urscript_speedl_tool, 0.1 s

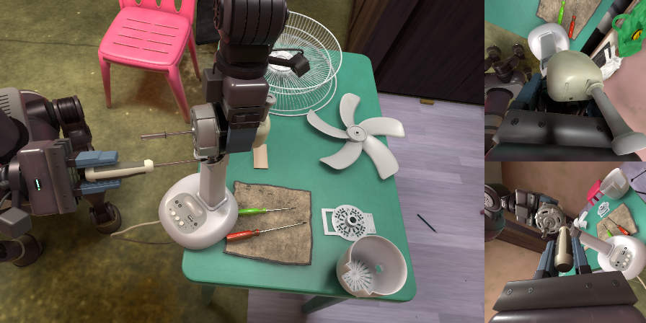R -152 419 224, 97 6 23, 11 75 -65, 25. L 24 394 297, -5 97 -24, 26 -22 -94, 74. Camera 1447, 9 86 51, 99 -10 0

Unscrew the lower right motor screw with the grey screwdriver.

speedl(in_tool([-0.002, 0.010, -0.001, 0.03, 0.00, -1.38]), a=5) # right
rq_move(255) # right
speedl(in_tool([-0.005, -0.002, 0.003, 0.00, 0.00, 0.00]), a=5) # left
rq_move(79) # left
